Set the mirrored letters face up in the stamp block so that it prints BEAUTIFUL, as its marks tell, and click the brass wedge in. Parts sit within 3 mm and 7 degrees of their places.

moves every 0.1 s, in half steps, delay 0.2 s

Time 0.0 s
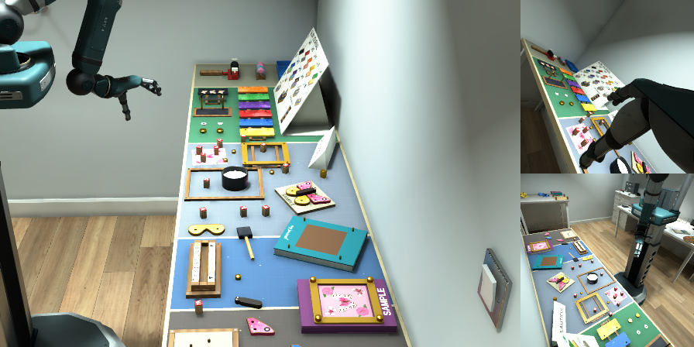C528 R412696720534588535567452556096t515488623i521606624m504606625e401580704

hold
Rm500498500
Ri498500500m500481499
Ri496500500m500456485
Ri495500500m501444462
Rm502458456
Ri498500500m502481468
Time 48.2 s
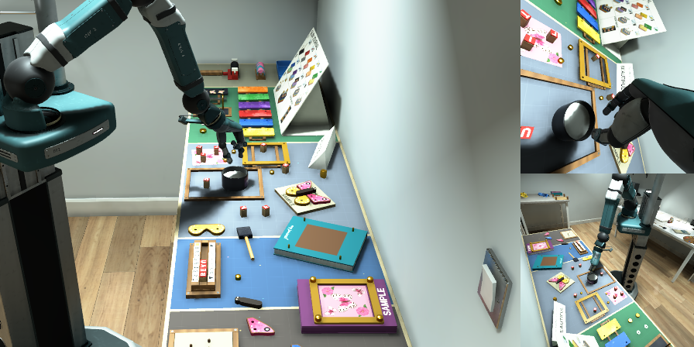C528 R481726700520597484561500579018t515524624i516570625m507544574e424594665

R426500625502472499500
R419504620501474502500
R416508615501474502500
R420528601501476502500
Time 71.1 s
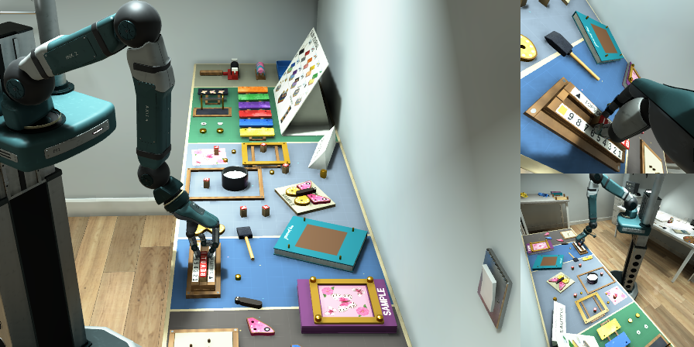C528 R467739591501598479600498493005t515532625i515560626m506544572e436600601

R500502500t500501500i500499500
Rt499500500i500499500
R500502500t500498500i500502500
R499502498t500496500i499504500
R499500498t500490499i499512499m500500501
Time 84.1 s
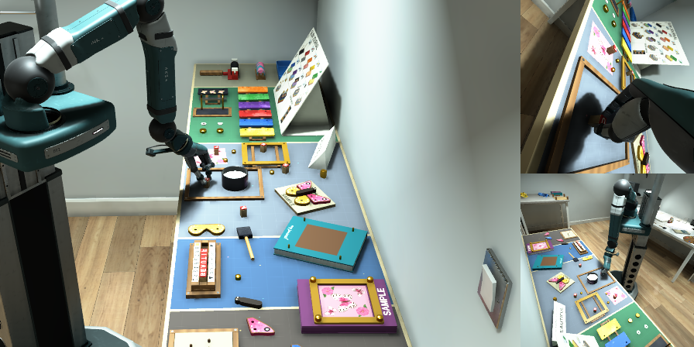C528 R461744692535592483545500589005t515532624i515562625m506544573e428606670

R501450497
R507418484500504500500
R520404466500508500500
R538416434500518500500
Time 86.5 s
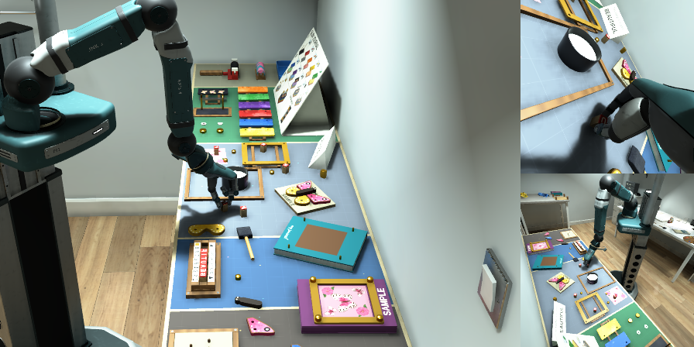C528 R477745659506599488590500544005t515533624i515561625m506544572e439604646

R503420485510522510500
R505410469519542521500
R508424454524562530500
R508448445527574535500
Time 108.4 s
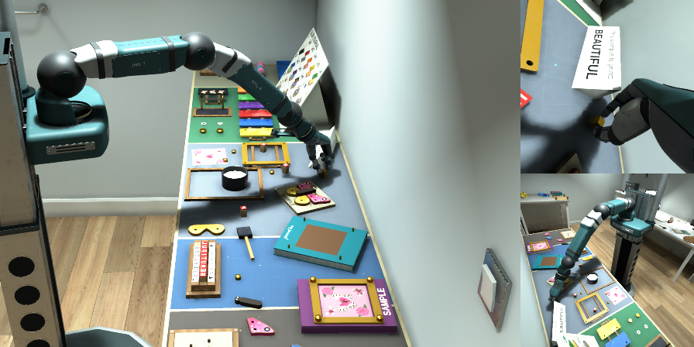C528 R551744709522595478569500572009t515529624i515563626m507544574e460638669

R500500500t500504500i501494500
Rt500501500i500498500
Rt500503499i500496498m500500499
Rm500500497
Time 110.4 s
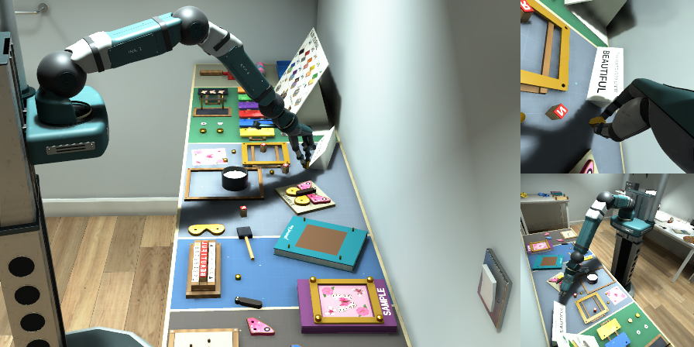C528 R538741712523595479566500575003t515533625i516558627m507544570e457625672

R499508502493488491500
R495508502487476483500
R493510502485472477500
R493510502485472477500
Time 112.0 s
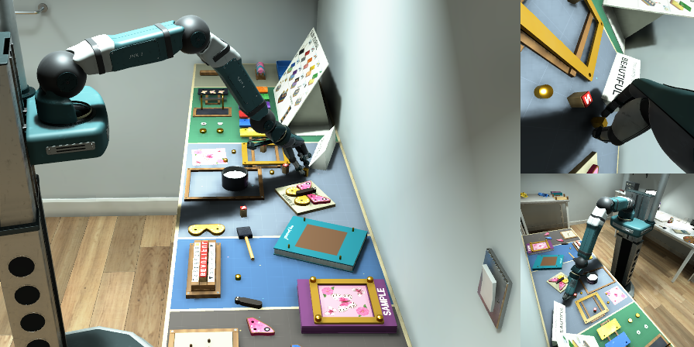C528 R537745712544587476548500587018t515523625i516568626m507544571e456627674

R504480489540546519500t500501500
R505488487551558523500i500499500
R504494484555562524500
R504498484557564523500t500501500
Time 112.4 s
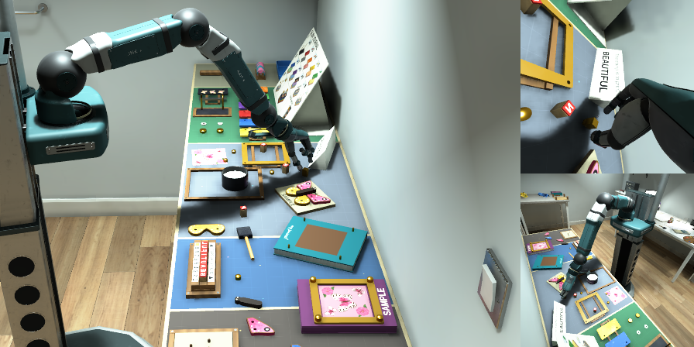C528 R537740711528595489572487568023t515520624i515573625m507544573e456622671

R504500484557564523500
R502502484559564524500
R501502481559562524500
R500502483556560521500
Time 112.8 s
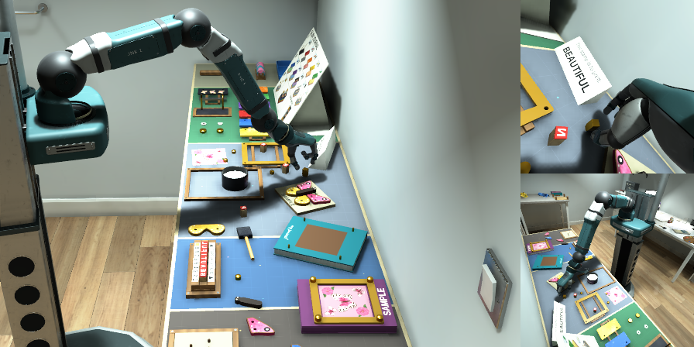C528 R537740709513597520596483523022t515521624i515572625m507544574e458622668

R497504484553554519500
R499502487543544516500
R499502491530530511500
R500500496517516506500
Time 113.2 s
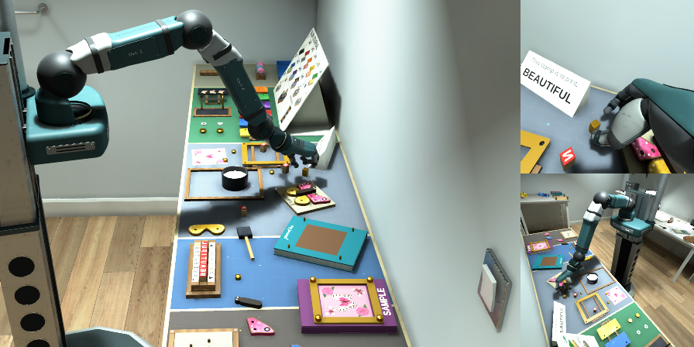C528 R537740707513586550598496481022t515521624i515572625m507544574e459622666

hold
R501500498
hold
R502502501t500504500i500495500
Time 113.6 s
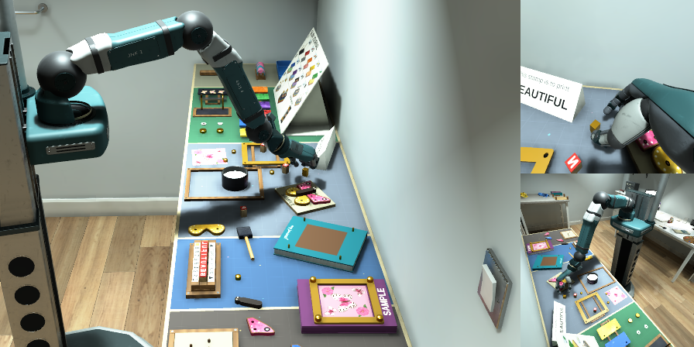C528 R537740707515582555597500474022t515521624i515572625m507544574e459622666

R504512508498498499500
R505522515498496499500t500504500i500495500
R505524515t500504500i500495500
R503520510t500504500i500495500
R501512503i500494500
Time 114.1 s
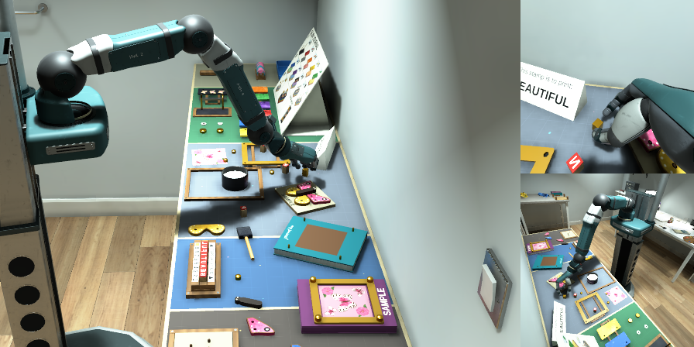C528 R537743709514583554597500476015t515526624i515567626m507544574e459626667

Rt500504500i500494500
Rt500504500i501494500
R500500500497498501500t500504500i501494500
R501498503489490502500t500499500i500498499
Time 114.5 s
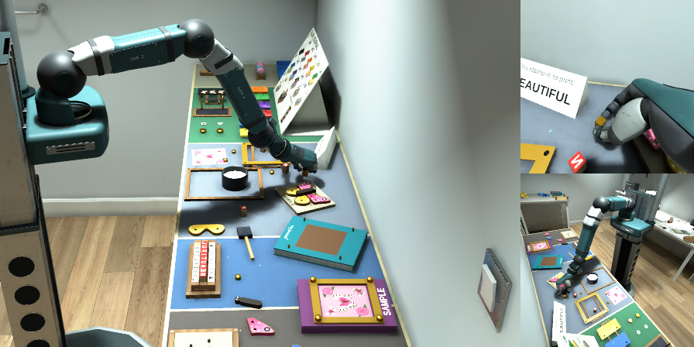C528 R538745710514583555597500476007t515530624i515560626m507544574e460628667

R502498505475480504500t500502499i500496498m500500499
R504498506464466506500t500503499m500500498
R504498508456456505500t501506499i501496499m500500497
R504498508453450500500
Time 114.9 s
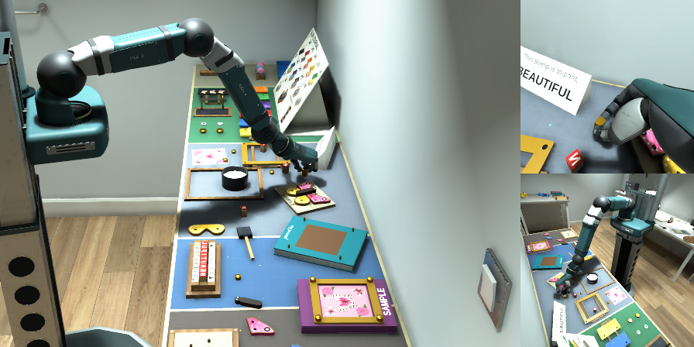C528 R538745710505590542599499489007t515530624i516558625m507544573e459627668

R503500510455446496500t500504500m500499498
R501500509458444493500
R498502510459444489500
R497502509463444484500
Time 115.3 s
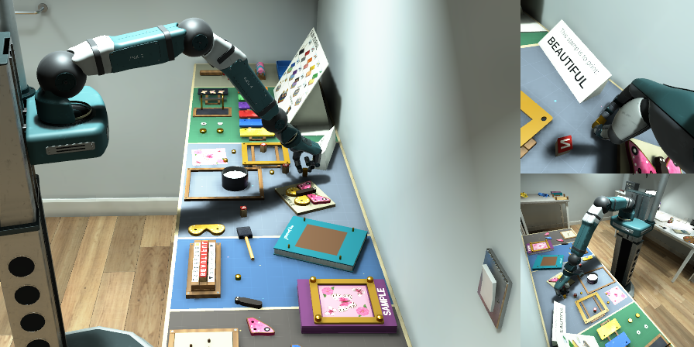C528 R538745710497599515598499521006t515530625i516558625m507544570e459627669

R495504507465444481500
R493504506466444477500
R493504506467444475500
R492504505469446469500
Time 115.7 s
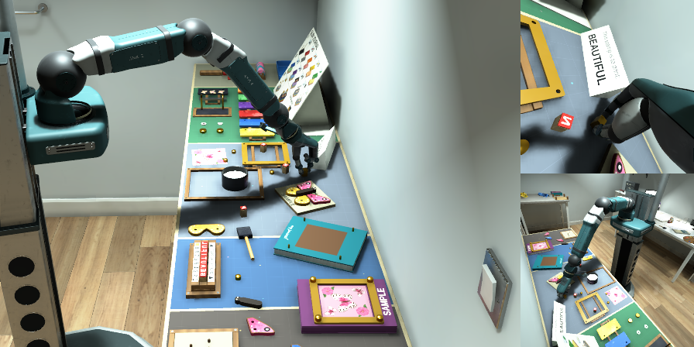C528 R538745711511599487579499561005t515530625i516558625m507543570e458628671

R490506503470448466500
R490506503476458468500
R493506502483470472500
R497504501491484484500
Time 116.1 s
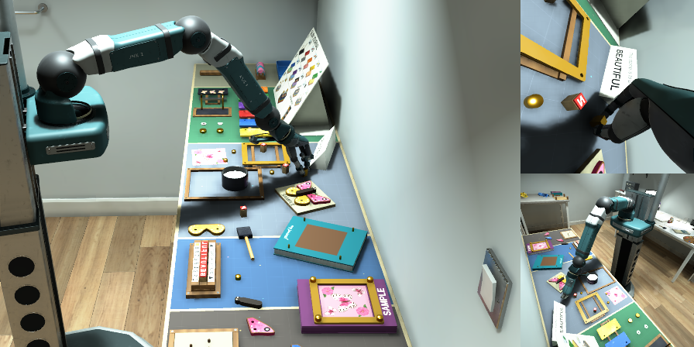C528 R537746711539589476553500585005t515530625i516558625m507543570e457627673

hold
hold
R500480500500500500500t501504499m500500499
R499454497
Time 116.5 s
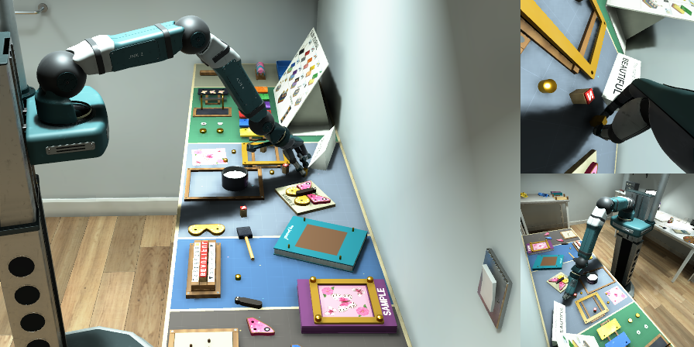C528 R537746711547585475546500589005t515530625i516558625m507543570e457627674

R499420487500502500500
R497402469502506501500
R492408435501512503500
R487432403501518503500
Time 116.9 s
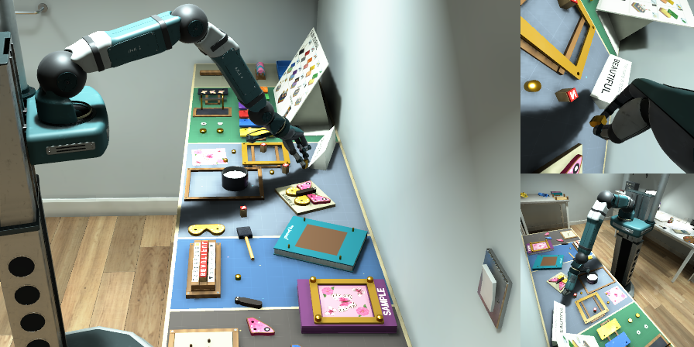C528 R537732709547585475548500588005t515530625i516558625m507543569e454615671

R480462380503522503500
R475484371503524503500
R467496369502524505500
R463500369502524505500
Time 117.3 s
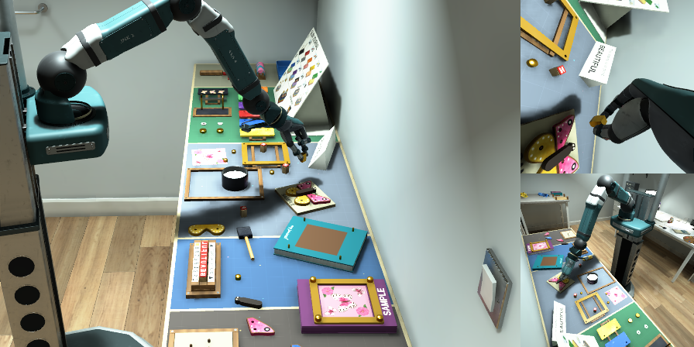C528 R533723690542586472558499582005t515530625i516558625m507543569e452603664

R456500371503524503500
R449500373503526503500
R443500377503526503500
R438500379503526503500
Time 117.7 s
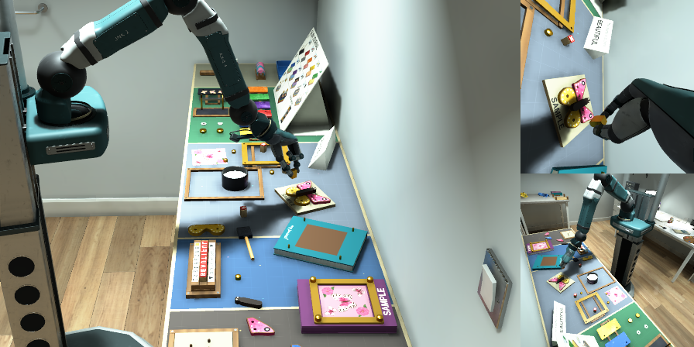C528 R524723665535588467571499571005t515530625i516558625m507543569e452596652

R430500383503526503500
R424500387503528503500
R418500393503528503500
R414500398503528503500
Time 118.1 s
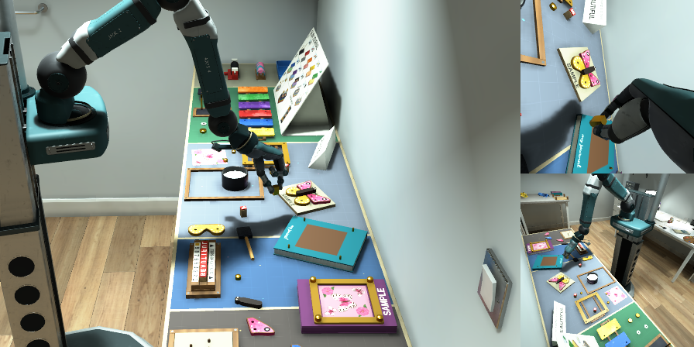C528 R509723639525590464584498554005t515530625i516558625m507543569e449589638

R406500402504530501500
R400500408504530501500
R395502415506530502500
R393510425505530504500
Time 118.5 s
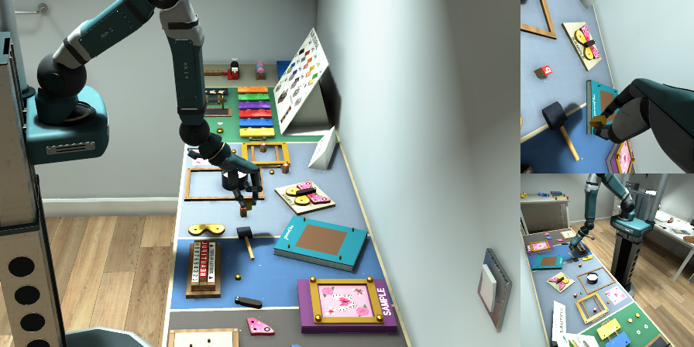C528 R489723620517591462593498536005t515530625i516558625m507543569e446586627

R405534439504528501500
R423558455502522501500
R453566472501514503500
R480556486
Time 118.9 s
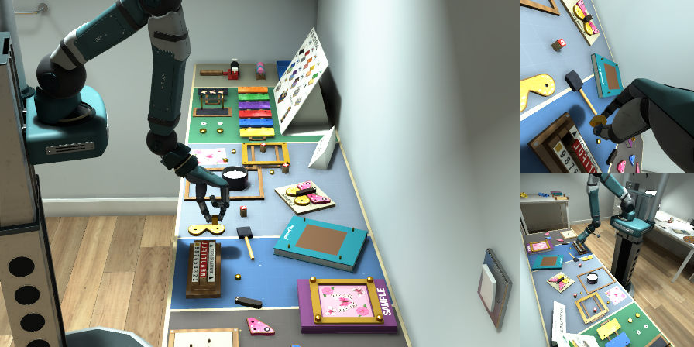C528 R470729608509592463598498518005t515530625i516558625m507543569e449592616

R496534494
R501514498498500499500
hold
hold
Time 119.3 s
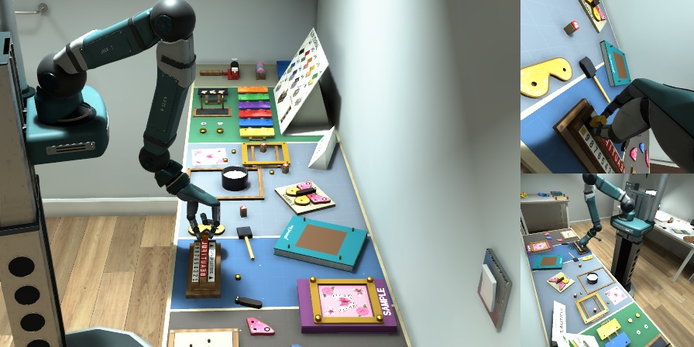C528 R468737606507593463599498515005t515530625i516558625m507543569e453600612

R500498500
hold
R500498500
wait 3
R497504501496496500500
R496508500494492500500
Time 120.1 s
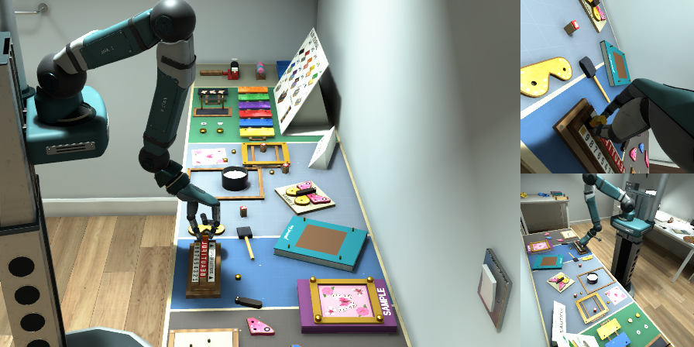C528 R468736606507592463599498515005t515530625i516558625m507543569e453600612

R497512501494494500500
R499512502
R500512500
R500510500
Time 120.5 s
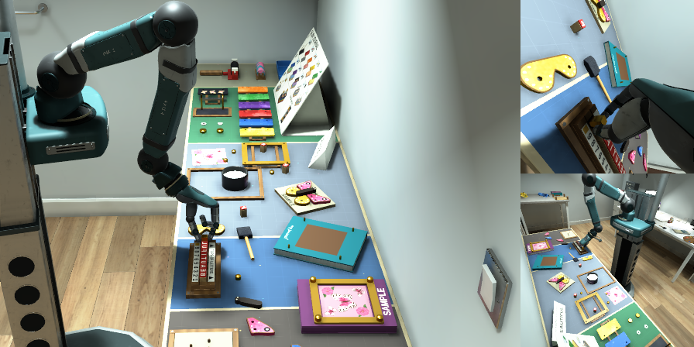C528 R467738607509591460598499519005t515530625i516558625m507543569e455603612

R500508500
hold
hold
hold
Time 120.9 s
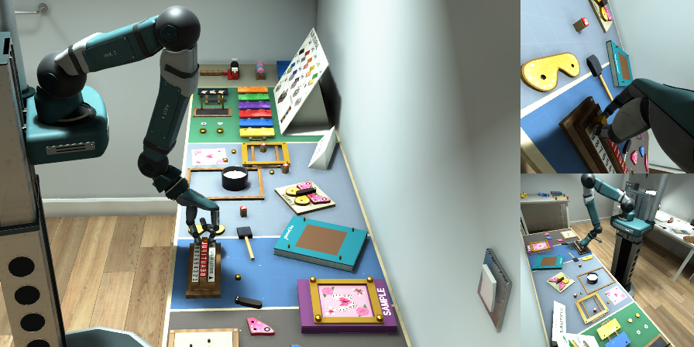C528 R467740606509591460598499519005t515530625i516558625m507543569e456605612

Rt500502500i500498500
Rt500499500i500499500
R500502500t500498500i500502500
R500502500500500500500t500496500i500504500
R500500500t500496500i499505500
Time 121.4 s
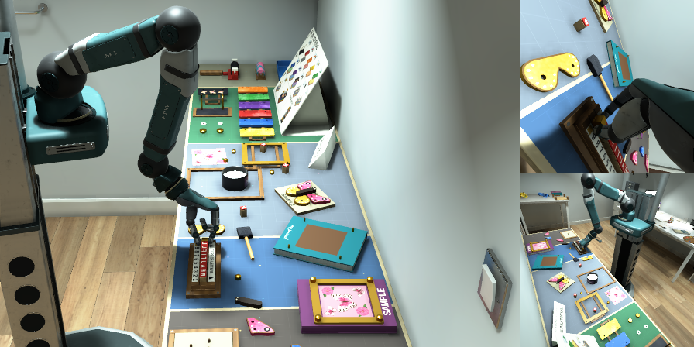C528 R467740607509591460598499519007t515529625i516559626m507543569e456605612

R500494500
R498480499503504497500t500500499i499504500m500500502
R496468499507512492500
R495472496520528482500t500502500
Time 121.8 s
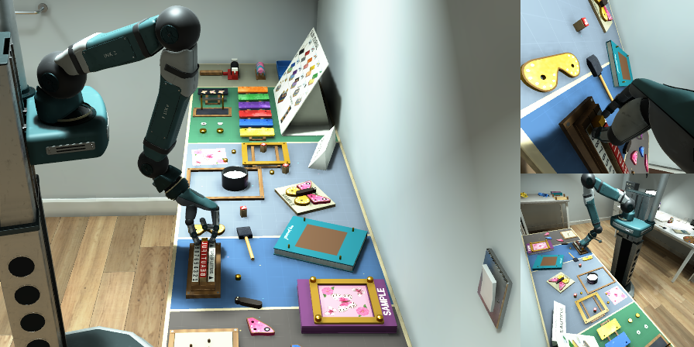C528 R467739607509591460598498518013t515526625i515563626m507543569e455604612

R491484495532544471500m499500502
R490494492539550463500t500501500m499500502
R488498491537548463500m500500502
R489500494531538469500m500500502
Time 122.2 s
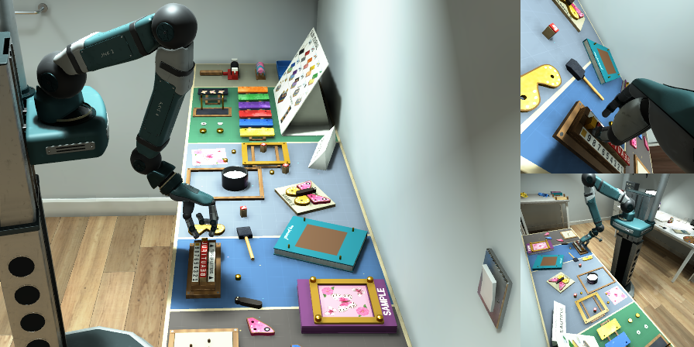C528 R466735606517595475597480490012t515527625i515565626m506543572e455606609

R491500495523526477500
R495502496513514488500
R498502499
hold
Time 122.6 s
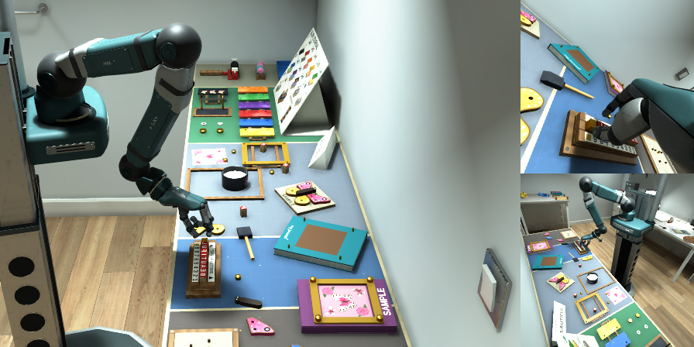C528 R465735606530595487588468466012t515528624i515566626m506543574e457613605

hold
Ri500501500
Rt514505500i500507501m500500506
Rt538523492i499539497m498511532
Rt549542477i506563484m497554551
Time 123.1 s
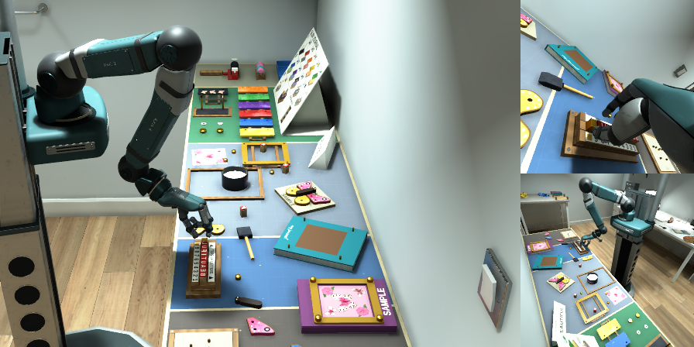C528 R465735606530595487588468466012t518528624i515568626m506543575e457614605

Rt537556462i508561475m496598529
Rt504558455i509540475m500598496
Rt488539469i507518484m502560476
Rt490516488i504504496m502513491
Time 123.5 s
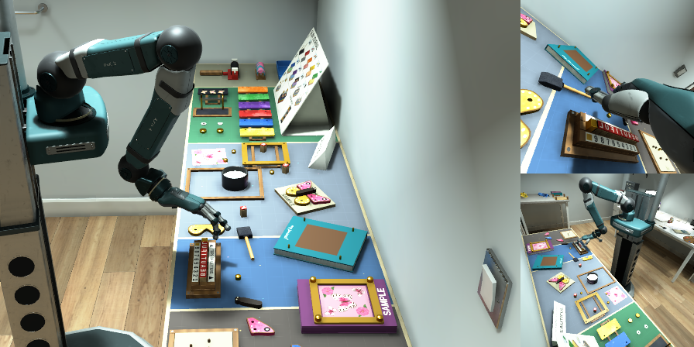C528 R465735606530595487588468466034t571584589i522635605m502632620e457614605

Rt496500501i499488511m500491506
Rt498486510i492460526m499452518
Rt489472512i492429526m500412496
Rt477460507i495422513m502413464
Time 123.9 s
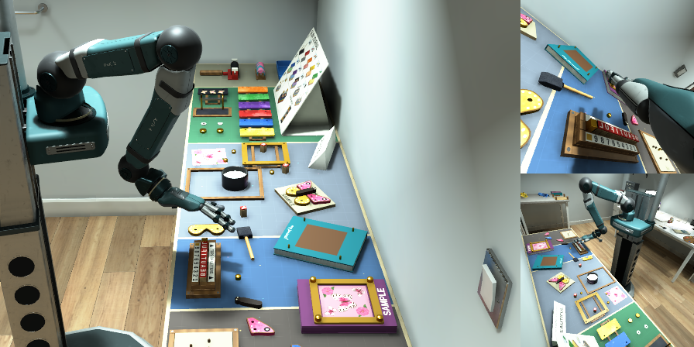C528 R465735606530595487588468466017t558598581i522627612m504632619e457614605

Rt469457496i499449502m503446449
Rt475468493i500478497
Rt485482494i500494499
Rt494494498i500496499
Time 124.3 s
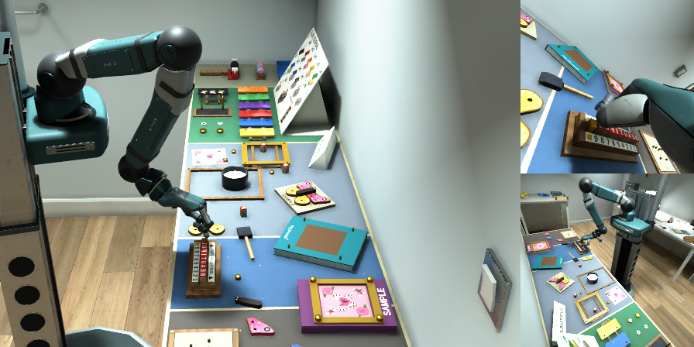C528 R465735606530595487588468466000t529552584i517554626m506545578e457614605

Rt499498499
R500504500t498498499i500496499
R500510500
R500512500
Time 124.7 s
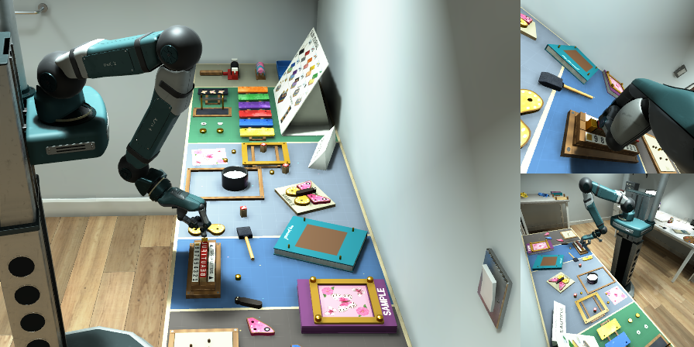C528 R465735606530595487588468466000t523545582i517551625m506544575e457614605

R500512500
R500510500
R500508500
R500508500
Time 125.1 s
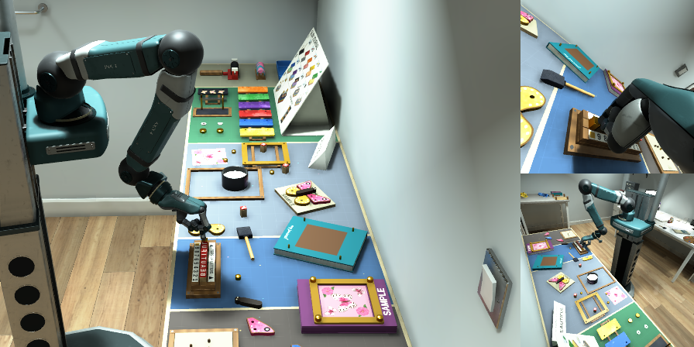C528 R465737606530595487588468466000t521544581i517548625m506544575e457616605

R498510499
R498514499
R500516500
R501520498i500498499
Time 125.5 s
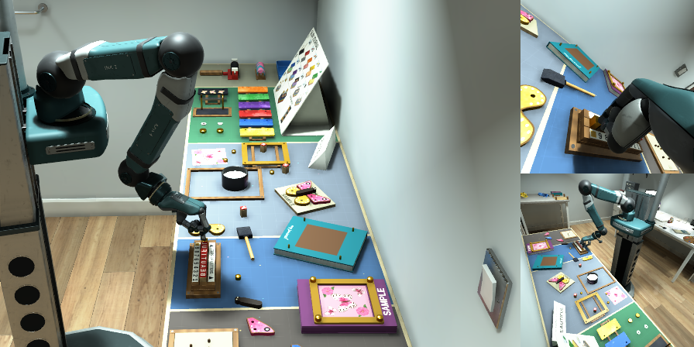C528 R465738606531594487588467466000t521544581i517549625m506544575e458617605

R503522499
Ri501496499
Ri500499500
hold
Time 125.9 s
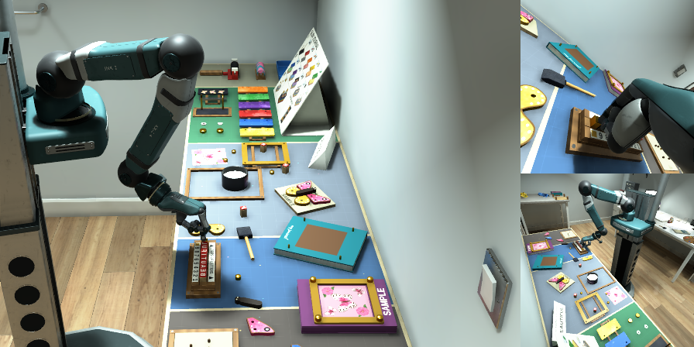C528 R465738606531594487588466466000t521544581i517549625m506544575e458618605

R501520498i501497499
hold
R501514498
R501506498i500497499
R503498499
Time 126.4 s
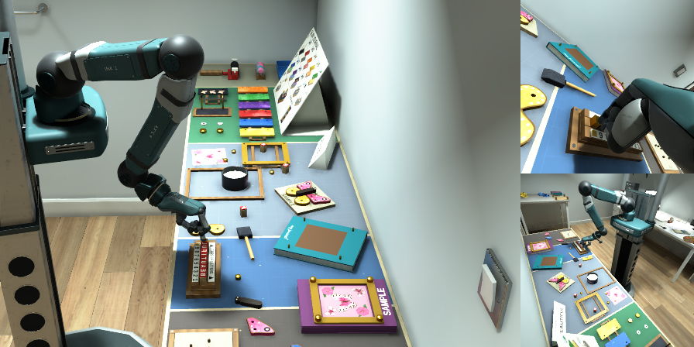C528 R464738606531594487588466466000t521544581i517549625m506544575e458618604

R503486499
R510462495502500507500
R522438491505500515500i500501500
R546418485508500518500i500502501
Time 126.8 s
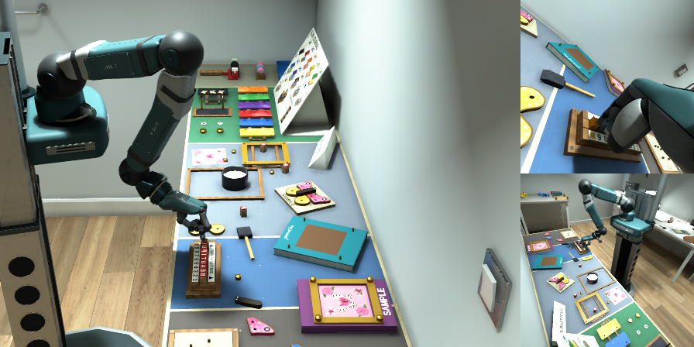C528 R466735605529595488589469466000t521544581i518546624m506544575e456612605

R561410478509500521500i500502501
R561424478508500518500i500502501
R547446483506500513500
R527472491504500508500
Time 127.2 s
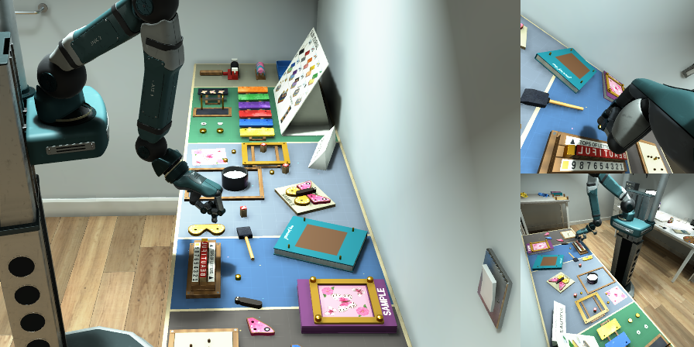C528 R476719602516598493592482464000t521544581i518547624m506544575e440584612

hold
hold
hold
hold
